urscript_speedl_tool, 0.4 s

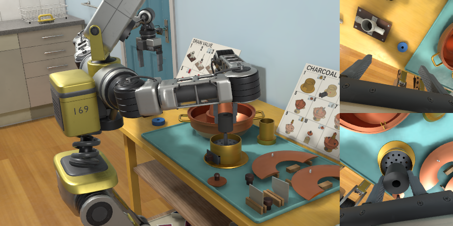R 155 558 1389, 0 100 0, 100 0 -10, 50. L -109 464 1801, 0 100 0, 68 0 -73, 110. Base. Camera 712, -2 35 94, 100 6 0

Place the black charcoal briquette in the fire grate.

speedl(in_tool([-0.002, -0.002, 0.032, 0.00, 0.00, 0.00]), a=5) # right
rq_move(151) # right
speedl(in_tool([0.000, 0.000, 0.000, 0.00, 0.00, 0.00]), a=5) # left
rq_move(0) # left
set_base([0.000, 0.000, 0.000])
